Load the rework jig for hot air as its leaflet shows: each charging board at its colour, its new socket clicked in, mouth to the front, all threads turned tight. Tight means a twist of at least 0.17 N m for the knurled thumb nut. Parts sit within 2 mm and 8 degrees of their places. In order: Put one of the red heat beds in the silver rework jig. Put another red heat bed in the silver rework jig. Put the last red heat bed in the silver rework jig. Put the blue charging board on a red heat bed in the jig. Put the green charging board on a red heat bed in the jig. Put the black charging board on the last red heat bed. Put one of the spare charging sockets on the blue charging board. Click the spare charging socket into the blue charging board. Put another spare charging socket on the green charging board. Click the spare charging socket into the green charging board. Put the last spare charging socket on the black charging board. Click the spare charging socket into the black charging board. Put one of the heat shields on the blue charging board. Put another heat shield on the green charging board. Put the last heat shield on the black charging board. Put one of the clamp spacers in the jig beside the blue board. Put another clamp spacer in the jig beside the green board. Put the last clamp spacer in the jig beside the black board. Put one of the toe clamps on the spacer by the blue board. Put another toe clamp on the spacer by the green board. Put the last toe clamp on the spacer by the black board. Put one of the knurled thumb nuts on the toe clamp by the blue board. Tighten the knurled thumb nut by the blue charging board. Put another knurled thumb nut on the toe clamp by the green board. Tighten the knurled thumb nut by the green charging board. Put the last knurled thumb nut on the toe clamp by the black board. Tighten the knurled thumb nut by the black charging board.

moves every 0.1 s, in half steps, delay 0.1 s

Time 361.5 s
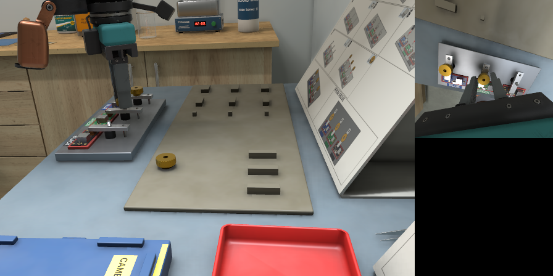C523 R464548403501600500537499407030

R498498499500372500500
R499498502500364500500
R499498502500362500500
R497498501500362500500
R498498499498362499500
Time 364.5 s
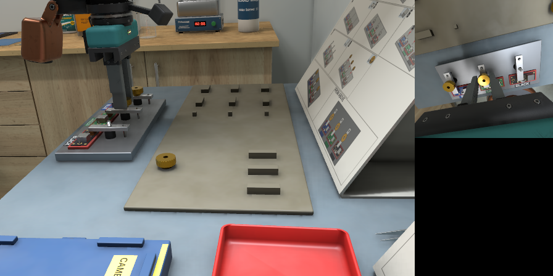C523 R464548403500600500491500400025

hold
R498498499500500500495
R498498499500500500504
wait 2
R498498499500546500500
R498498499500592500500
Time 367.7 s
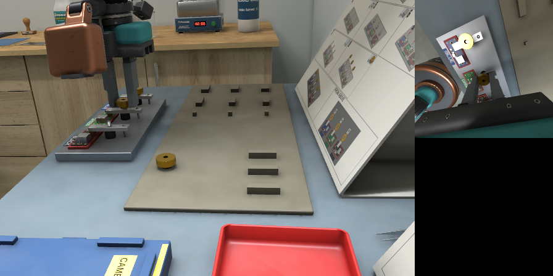C523 R464548403501600500594499465024

R497496501500634500500
R498496499500596500500
R498496499502550501510
R498496499502516501506
hold
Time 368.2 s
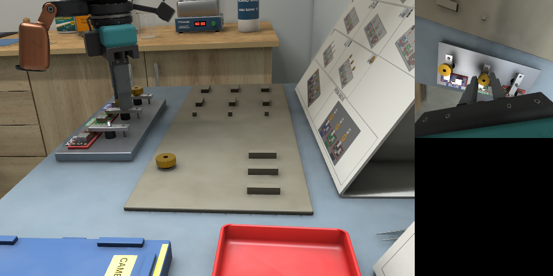C523 R464548403500600500537500407034

hold
hold
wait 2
R499498502500454500500
R499498502498406499500
R499498502498370499500
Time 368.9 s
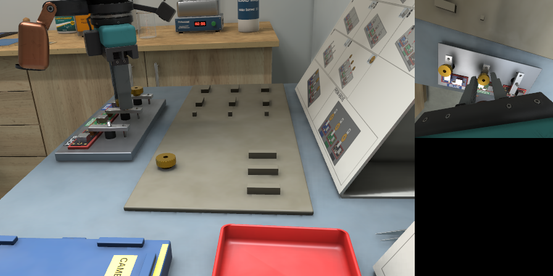C523 R464548403500600500540500408030

R498498499498360499500
R498496499500360500500
R498496499500358500500
R497496501500358500500
R497498501501358498500
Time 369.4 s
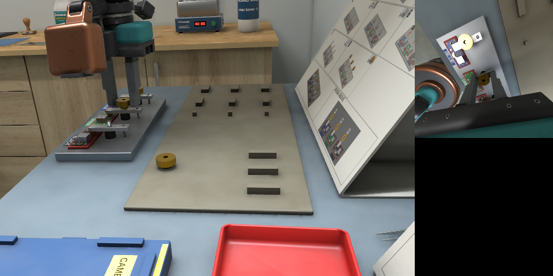C523 R464548403500600500599500484030

R497498501501360498500
R498498499501360498500
R498498499499360497500
R498498499499358497500
R498498499500358500500
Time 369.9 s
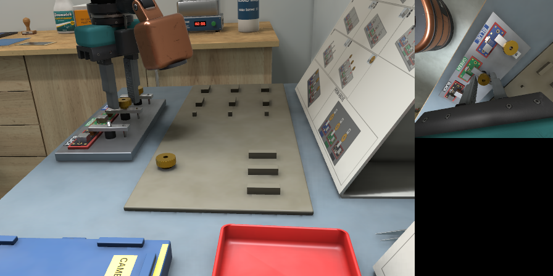C523 R464548403500600500564500577030

R498498499500358500500
R498498499500360500500
R498498499501360498500
R497496501500360500500
R498496499500360500500
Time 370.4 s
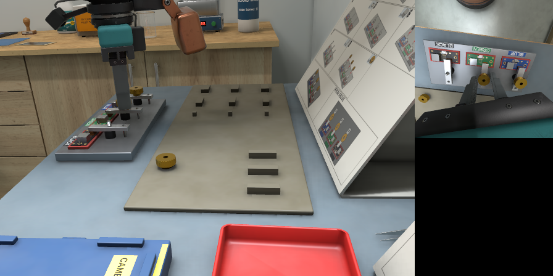C523 R464548403500600500466500594030

R498498499500360500500
R498498499500358500500
R498498499500358500500
R497496501500358500500
R498498499500360500500
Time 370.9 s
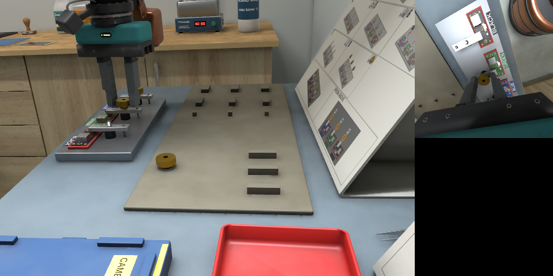C523 R464548403501600500402501518030

R498498499500360500500
R500498500499360502500
R500498500499358502500
R499498502499358502500
R497498501500366500495
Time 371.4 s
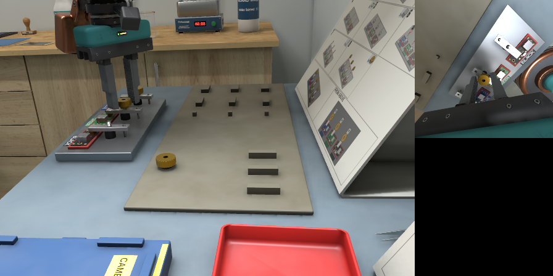C523 R464548403500600500435500424030

R497496501500406500500
R498496499500450500495
hold
R500498500500498500495
R498498499500502500504
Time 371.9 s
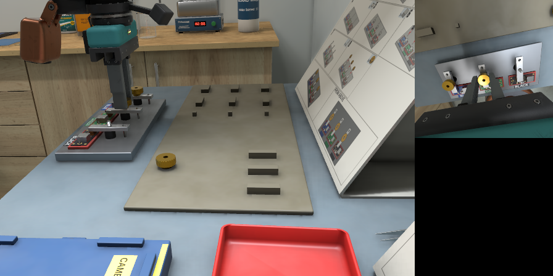C523 R464548403500600500493500400024

hold
hold
R498498499500546500500
R498498499500590500500
R498498499500626500500
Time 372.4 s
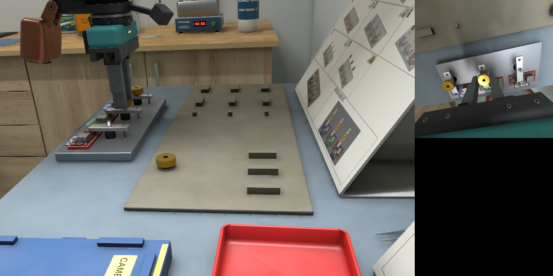C523 R464548403500600500492500400024

R498498499500636500500
R498498499500638500500
R498498499500638500500
R498498499500638500500
R498498499500638500500
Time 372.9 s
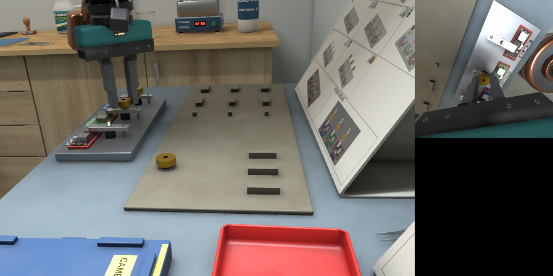C523 R464548403500600500411500454024

R498498499500638500500
R498498499500638500500
R498498499500638500500
R498496499500638500500
R498496499500638500500
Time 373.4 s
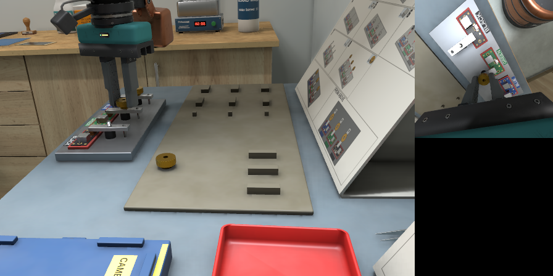C523 R464548403500600500414500552024

R498496499500638500500
R498496499500638500500
R498496499500638500500
R498496499500638500500
R497496501500638500500
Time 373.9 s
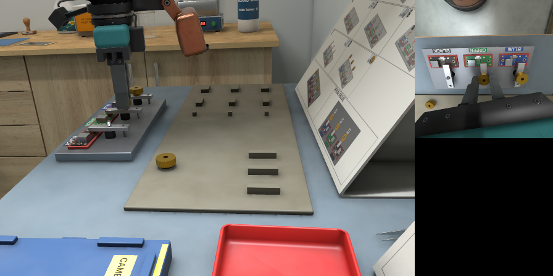C523 R464548403500600500499500600024

R497496501500638500500
R497496501500638500500
R497496501500638500500
R497496501500638500500
R497496501500638500500
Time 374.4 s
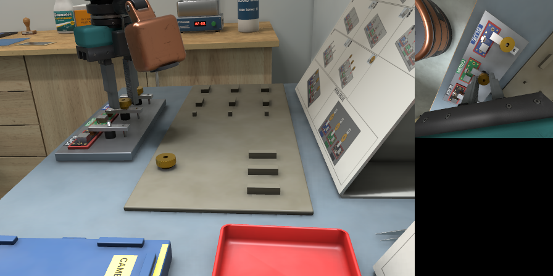C523 R464548403500600500579500561024

R497496501500638500500
R497496501500638500500
R497496501502638501500
R498496499502638501500
R498496499502638501500
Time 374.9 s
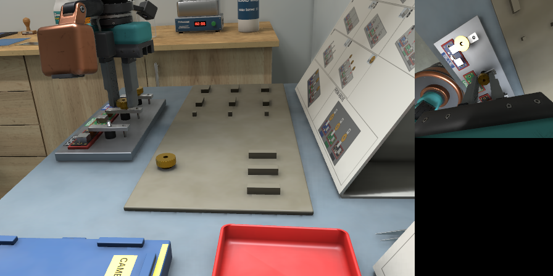C523 R464548403501600500590499456024

R498496499502618501500
R499496502502574501500
R499496502502534501510
R499496502500508500506
hold
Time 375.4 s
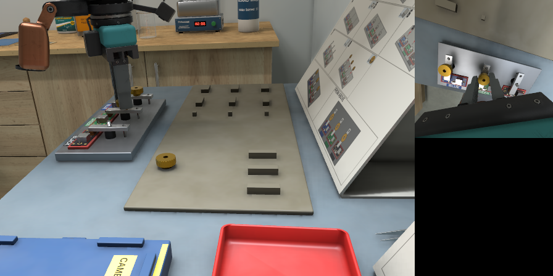C523 R464548403500600500537500407033

R498498499
hold
hold
R498498499500454500500
R498498499500408500500
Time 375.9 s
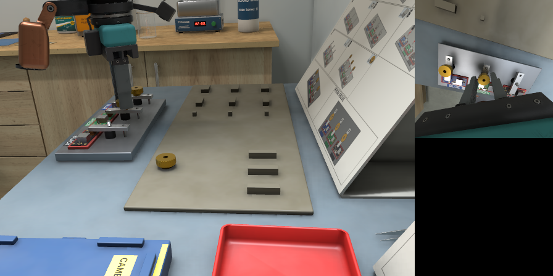C523 R464548403500600500537500407030

R498498499500370500500
R497498501500360500500
R497498501500358500500
R497498501500358500500
R498496499500358500500
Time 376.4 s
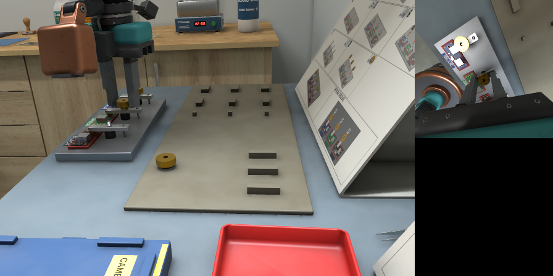C523 R464548403500600500593500464030

R498496499499360497500
R498496499499360497500
R497498501499360497500
R497498501500358500500
R498498499500358500500
